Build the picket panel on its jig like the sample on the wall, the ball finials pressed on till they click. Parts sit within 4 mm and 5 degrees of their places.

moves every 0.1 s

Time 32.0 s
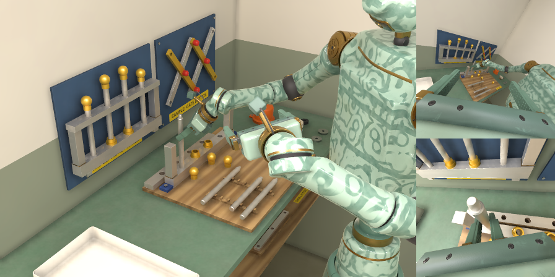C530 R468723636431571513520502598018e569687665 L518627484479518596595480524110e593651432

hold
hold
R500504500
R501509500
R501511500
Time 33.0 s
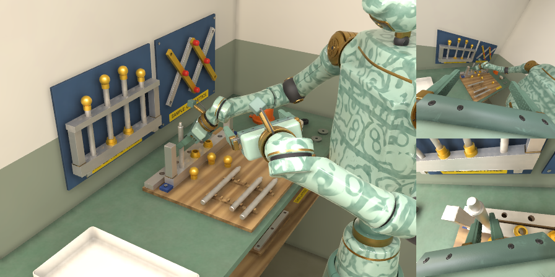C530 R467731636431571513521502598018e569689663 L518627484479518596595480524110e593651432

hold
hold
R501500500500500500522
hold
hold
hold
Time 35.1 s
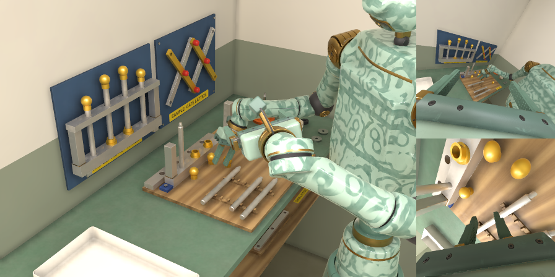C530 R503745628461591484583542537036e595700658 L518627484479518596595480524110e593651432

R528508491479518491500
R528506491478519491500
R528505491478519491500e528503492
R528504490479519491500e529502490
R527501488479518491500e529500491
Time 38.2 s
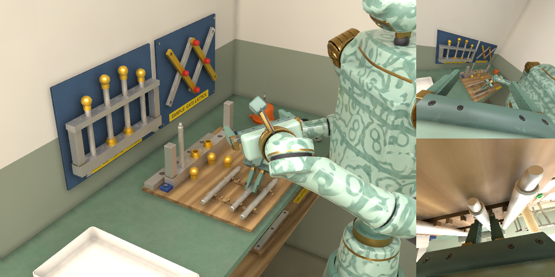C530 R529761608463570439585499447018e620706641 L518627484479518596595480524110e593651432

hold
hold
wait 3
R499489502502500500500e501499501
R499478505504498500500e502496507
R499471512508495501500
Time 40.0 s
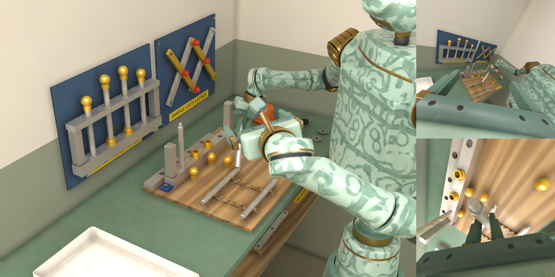C530 R521726653470595499594529519018e606684676 L518627484479518596595480524110e593651432

R487482547524485503500e494484513
R486483547524484504500e497487510
R485484547524484504500e500490507
R483487547524485504500
R481490547525485504500
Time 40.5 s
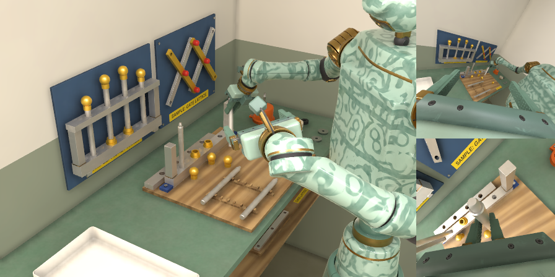C530 R512718679459586531580518557018e604676682 L518627484479518596595480524110e593651432

R481495543523486503500
R481498537520487503500
R484502528516489503500
R489506518511493502500
R495506509505497501500
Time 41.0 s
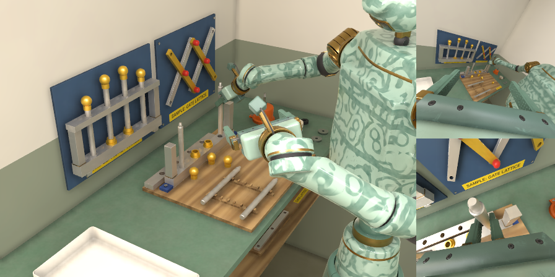C530 R503719695448572546567501574018e602672684 L518627484479518596595480524110e593651432

R499505503
hold
R501501500
R501500499500499500500
hold
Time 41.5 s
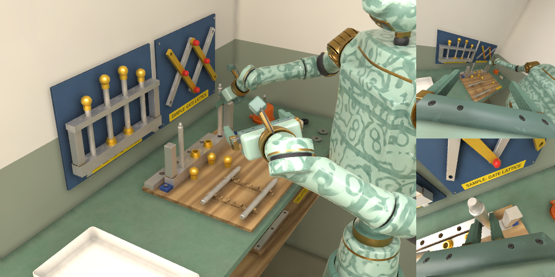C530 R503720695447572546566501575018e602672684 L518627484479518596595480524110e593651432

R500500500
hold
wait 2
R501500500500501501500
R501502500
R501503500
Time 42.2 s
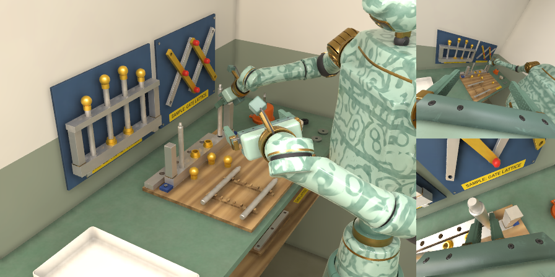C530 R503720695447571546567501574018e603673684 L518627484479518596595480524110e593651432

R501504500500500501500
R500504500
R500504500
R500503500
R500504500
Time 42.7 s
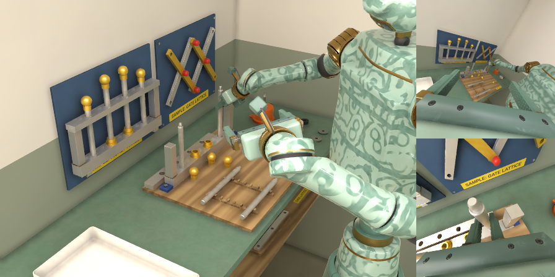C530 R503722695446570547567502574018e603674684 L518627483479518596595480524110e593651432

hold
R500500501500500500500
hold
hold
hold
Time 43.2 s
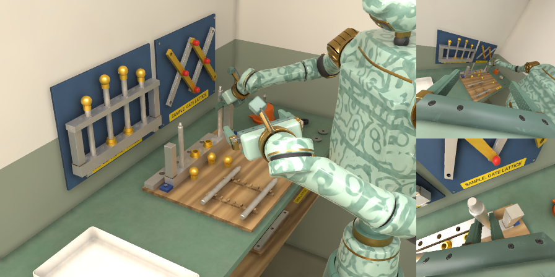C530 R503722695447571546567501575018e603673684 L518627484479518596595480524110e593651432

R500499500
hold
hold
R500497500
R500495500
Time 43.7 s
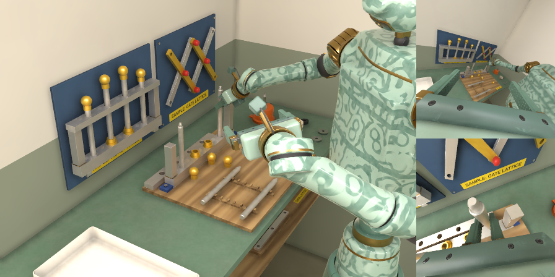C530 R503722695447571546567501575018e603673684 L518627484479518596595480524110e593651432

R500495500
R501496500
hold
hold
R500499499
hold
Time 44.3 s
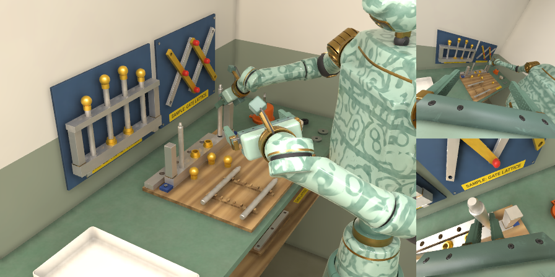C530 R503720695446570547567501574018e603673684 L518627484479518596595480524110e593651432

R500499500
hold
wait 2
R501501500
R501503500
R501505500
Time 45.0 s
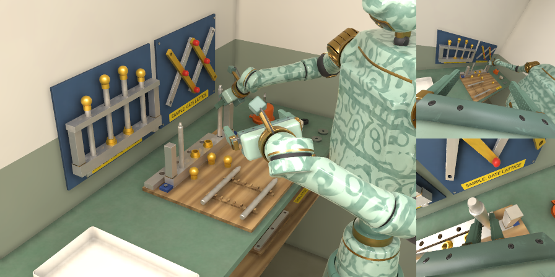C530 R503721695447571547567501575018e603673684 L518627484479518596595480524110e593651432

R501505500
R500504500
R500503500
hold
hold
hold
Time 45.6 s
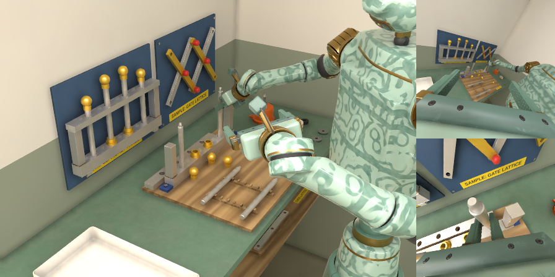C530 R503723695447571546567501574018e603674684 L518627484479518596595480524110e593651432

R500504500
R500509500
R500511500
R501512500
R501511500
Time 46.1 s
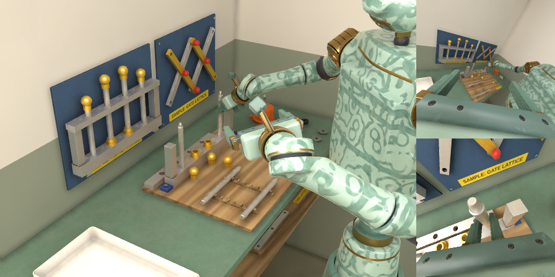C530 R503728695446570547567501574018e602675683 L518627484479518596595480524110e593651432

R500509499
R500506500
R501503500
R501501500
hold
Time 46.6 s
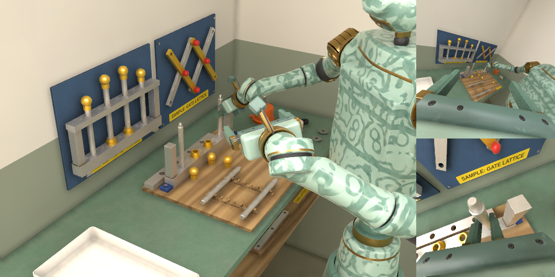C530 R503731695446570547567502574018e602676682 L518627484479518596595480524110e593651432

hold
R500500500499501499522
hold
R500500500500500500500
R501500500
R504498497
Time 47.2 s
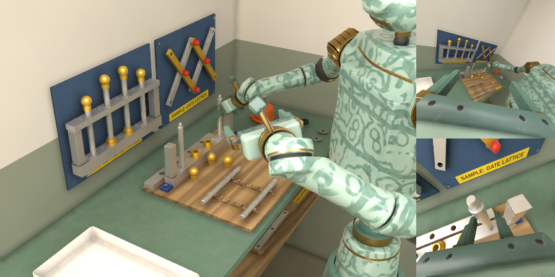C530 R503731695447571547567502574040e602677682 L518627484479518596595480524110e593651432

R508494492499501500500
R510490485497503500500
R508485480493506500500
R501482477487510501500
R491481475482514501500
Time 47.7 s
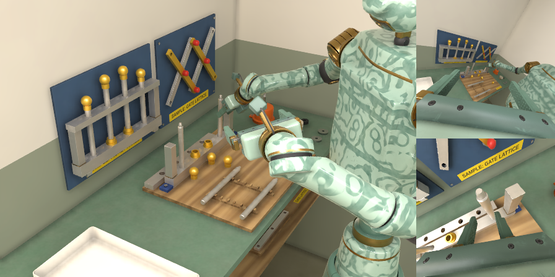C530 R507725686451576543574510567040e604678681 L518627484479518596595480524110e593651432

R481483474479517501500
R474485475477518501500
R470488476477518501482e458508489
R468491477477518500500e457507486
R467495478477518500500
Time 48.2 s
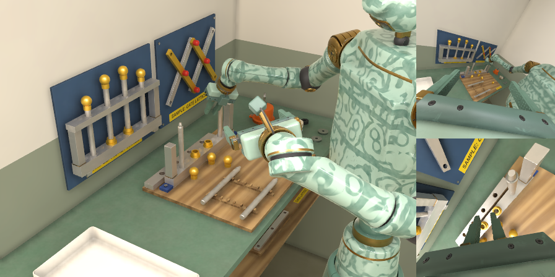C530 R494718674461588525589530534022e583683675 L518627484479518596595480524110e593651432

R465497479477518501500
R464499480477518502500
R463502480477519502500
R463506480477519502500
R464510481477518502500e469503473
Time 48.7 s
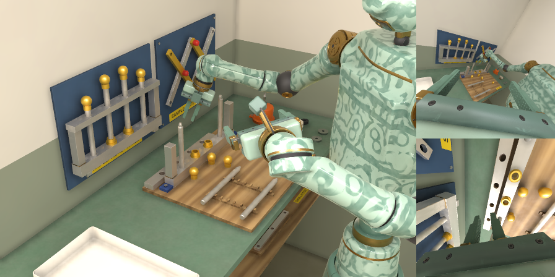C530 R472718661464593494592534480022e563684664 L518627484479518596595480524110e593651432

R468513483479517501500e474503474
R473515485481515501500
R481515490486512502500
R489513494492508502500
R495508498496504501500
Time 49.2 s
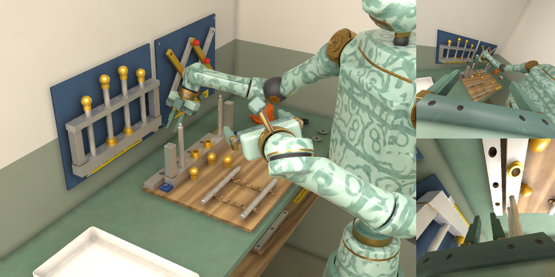C530 R460725654460588476583524450022e552684654 L517627484479518596595480524110e593651432

R499503500
hold
hold
hold
hold
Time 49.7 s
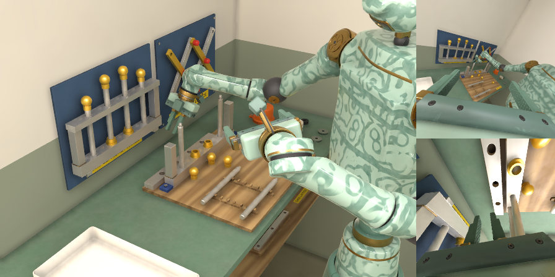C530 R459726653459588475582524448022e552685653 L518627484479518596595480524110e593651432

hold
R500499501
hold
hold
hold
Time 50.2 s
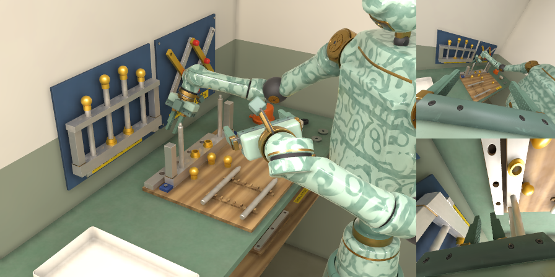C530 R459726654459588475582524448022e552684653 L518627484479518596595480524110e593651432

R501501500 L501501500
R501506500e501504504 L500506500e500505499
R500513500e502510508 L500513500e499513499
R500521501e502516509 L499520500e499520498
R500525501e502518508 L499525500e501523498
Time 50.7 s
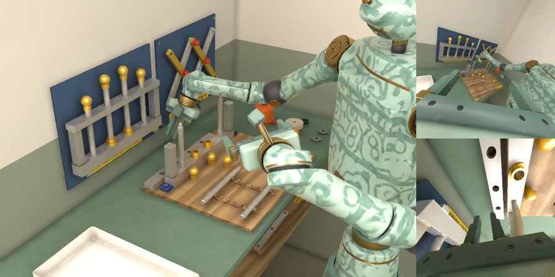C530 R459734654459588475582524448022e553688656 L517634484479518596595480524110e593656431

R500524500e502518507 L500525500e501523498
R501520500e501517507 L501520500e500521498
R501517500e501517507 L501517500e499519498
R500518500e501517507 L501519500e499520497
R500519500e501517508 L501519500e499521497
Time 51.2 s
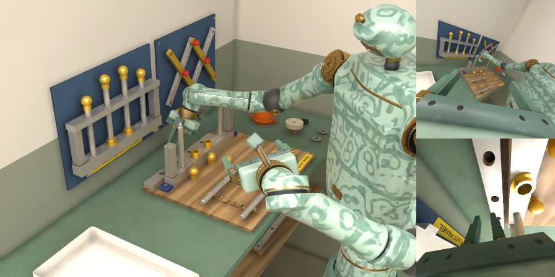C530 R459746654459588475582524448022e553698660 L517646484479518596595480524110e593669430

R500517500e501516509 L501517500e498521498
R500512500e501513511 L501513500e497519498
R500505500e501505510 L502505501e498511498
hold
R501499501
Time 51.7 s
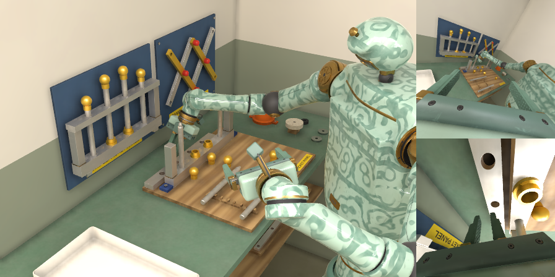C530 R459750654459588475582524448022e554703664 L518650484479518596595480524110e592676429

hold
hold
R501507499
R502513499
R502515500 L501500500
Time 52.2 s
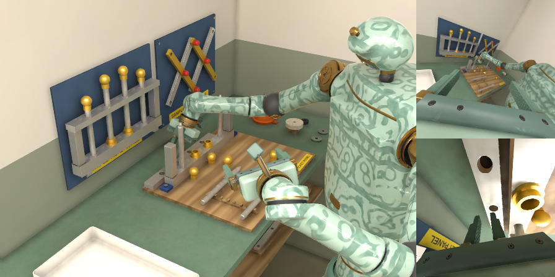C530 R459754653459588474582523448022e554704664 L518650484479518596595480524110e592676429

R501513500501500501500
R500510500
R499508501
R497504502
R495501504
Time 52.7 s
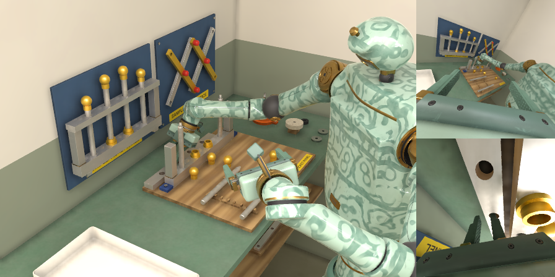C530 R458758654458587475582524448022e553706662 L518650484479518596595480524110e592676429

R493500505
R492499506
R494497504
R498495502500500500500
R503491501501500498500
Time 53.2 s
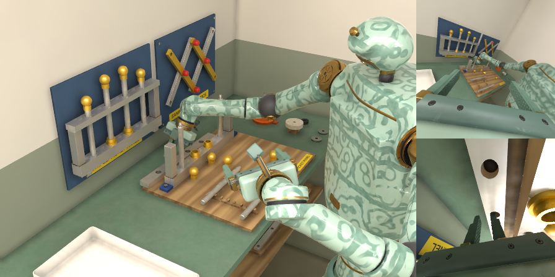C530 R456757656459588475582524448022e550704660 L518650484479518596595480524110e592676429

R507489503501501495528
R516494509502503487500
R523500515503504480500
R522503515503504482500
R516502511502503487500
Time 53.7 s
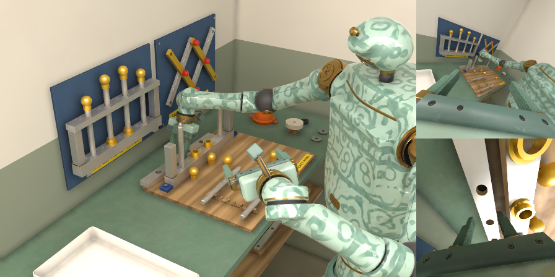C530 R465755662482597481583505444050e547699661 L518650484479518596595480524110e592676429

R510501506501502492500
R505501503501501495500
hold
hold
R501499500
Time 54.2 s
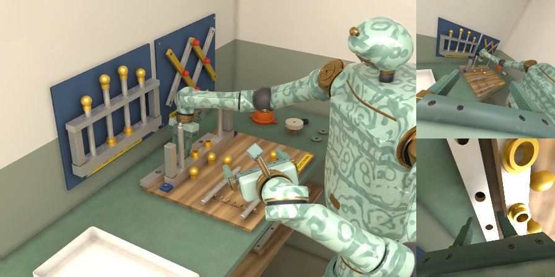C530 R466756663488598483582500443050e544697660 L518650484479518596595480524110e592676429

hold
hold
hold
R500505501
R500510501
R500511500
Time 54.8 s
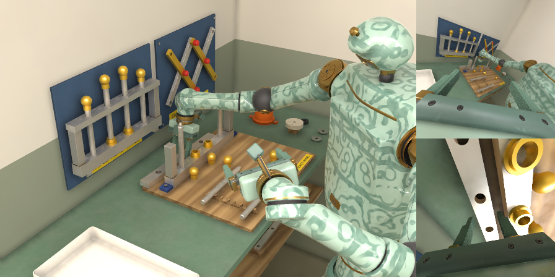C530 R466758663488598483582500443050e544698660 L518650484479518596595480524110e592676429

R500510500
R500507500
R500504500
hold
R501500500
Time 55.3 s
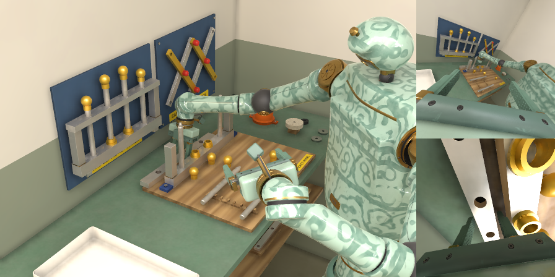C530 R466761663488598483582500443050e543698658 L518650484479518596595480524110e592676429

R501499500500500500460
R500500500500500500460
R500500500500500500460
hold
hold
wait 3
